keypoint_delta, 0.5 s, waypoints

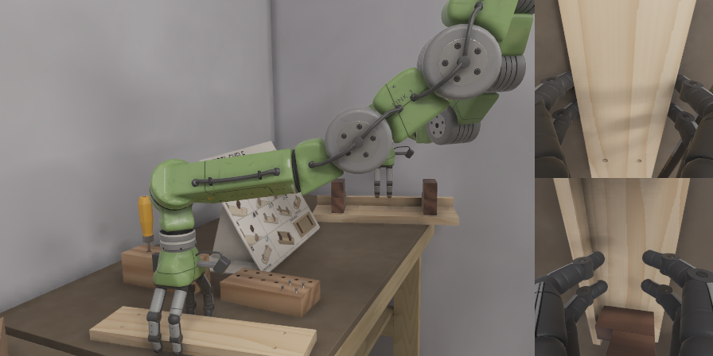R 355 328 1558, 4 98 18, -22 19 -96, 39, tips 18 -28 147, 18 28 146, -18 28 147, -18 -28 147. L -158 405 810, 0 100 0, -32 0 -95, 97, tips 18 57 147, 18 -56 146, -18 -57 147, -18 56 146. Base. Camera 420, -1 17 98, 100 4 0

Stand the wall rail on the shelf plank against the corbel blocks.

R500500500501499504499501496t500499499i500501501m500500500r500500500 L500488500506499519493499481t500432476i500586451m500586451r500413451 B500500500
